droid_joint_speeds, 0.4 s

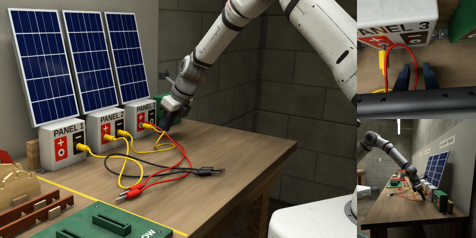R joints -12 44 89 26 23 -44, 731 182 31, 38 26 -89, 55 -84 -1, 25. Torso joints 430. Camera -330 595 375, 88 -39 -26, -39 -92 3

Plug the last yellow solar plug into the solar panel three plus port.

[0.00, 0.03, 0.00, 0.04, -0.03, -0.05, 0.78, 0.000]
